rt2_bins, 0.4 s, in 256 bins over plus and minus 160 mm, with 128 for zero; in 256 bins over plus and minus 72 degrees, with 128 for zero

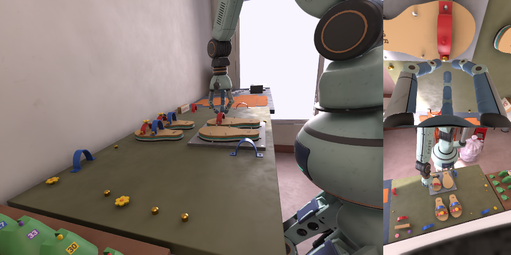R 321 -252 68, 0 -1 -100, 88 -48 0, 23, tips 0 -21 146, 15 10 146, -16 10 146. Base. Camera 161 571 254, 33 -90 -29, -94 -32 -8

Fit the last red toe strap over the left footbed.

0 119 66 129 128 128 167 184 128 129 129 127 127 128 129 127 128 128 128 128
